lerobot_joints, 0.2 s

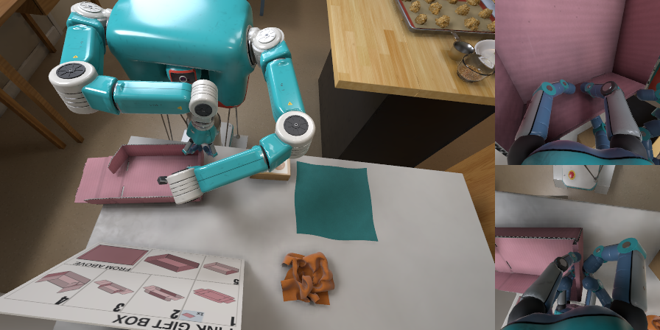R joints 109 5 -74 83 95 -97 47, 348 103 839, 7 -14 -99, 61 79 -7, 8, tips 0 -2 124, 19 0 91, 0 20 91, -19 0 91. L joints 89 39 -77 83 -63 96 -66, 424 112 786, -49 -5 -87, -53 -78 34, 15, tips 0 15 122, 13 0 121, 0 -13 121, -13 0 121. Torso joints 279. Base. Camera 726 267 1488, -47 -1 -88, -13 99 5
{"right_j1.pos": 109.0, "right_j2.pos": 5.2, "right_j3.pos": -73.8, "right_j4.pos": 83.0, "right_j5.pos": 95.4, "right_j6.pos": -96.7, "right_j7.pos": 47.4, "right_grip.pos": 6, "right_thumb_x.pos": 0.0, "right_thumb_y.pos": -1.7, "right_thumb_z.pos": 124.1, "right_index_x.pos": 19.4, "right_index_y.pos": 0.0, "right_index_z.pos": 91.0, "right_middle_x.pos": 0.0, "right_middle_y.pos": 19.5, "right_middle_z.pos": 91.0, "right_ring_x.pos": -19.4, "right_ring_y.pos": 0.0, "right_ring_z.pos": 90.8, "left_j1.pos": 88.7, "left_j2.pos": 38.9, "left_j3.pos": -76.7, "left_j4.pos": 83.0, "left_j5.pos": -63.2, "left_j6.pos": 95.7, "left_j7.pos": -66.2, "left_grip.pos": 12, "left_thumb_x.pos": 0.0, "left_thumb_y.pos": 15.2, "left_thumb_z.pos": 122.0, "left_index_x.pos": 13.5, "left_index_y.pos": 0.0, "left_index_z.pos": 120.6, "left_middle_x.pos": 0.0, "left_middle_y.pos": -13.5, "left_middle_z.pos": 120.9, "left_ring_x.pos": -13.1, "left_ring_y.pos": 0.0, "left_ring_z.pos": 120.9, "t1.pos": 278.7, "forward.pos": 0.0, "left.pos": 0.0, "turn_left.pos": 0.0}

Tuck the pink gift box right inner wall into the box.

{"right_j1.pos": 108.6, "right_j2.pos": 5.2, "right_j3.pos": -74.2, "right_j4.pos": 83.1, "right_j5.pos": 95.2, "right_j6.pos": -96.5, "right_j7.pos": 47.4, "right_grip.pos": 12, "right_thumb_x.pos": 0.0, "right_thumb_y.pos": -8.4, "right_thumb_z.pos": 127.8, "right_index_x.pos": 19.9, "right_index_y.pos": 0.0, "right_index_z.pos": 91.0, "right_middle_x.pos": 0.0, "right_middle_y.pos": 19.6, "right_middle_z.pos": 91.0, "right_ring_x.pos": -19.8, "right_ring_y.pos": 0.0, "right_ring_z.pos": 90.7, "left_j1.pos": 88.4, "left_j2.pos": 38.5, "left_j3.pos": -76.4, "left_j4.pos": 82.3, "left_j5.pos": -62.3, "left_j6.pos": 96.4, "left_j7.pos": -66.7, "left_grip.pos": 0, "left_thumb_x.pos": 1.0, "left_thumb_y.pos": 13.9, "left_thumb_z.pos": 121.3, "left_index_x.pos": 6.7, "left_index_y.pos": -2.0, "left_index_z.pos": 117.7, "left_middle_x.pos": 3.0, "left_middle_y.pos": -8.0, "left_middle_z.pos": 118.7, "left_ring_x.pos": -12.1, "left_ring_y.pos": -3.0, "left_ring_z.pos": 120.9, "t1.pos": 278.4, "forward.pos": 0.2, "left.pos": 0.0, "turn_left.pos": 0.0}
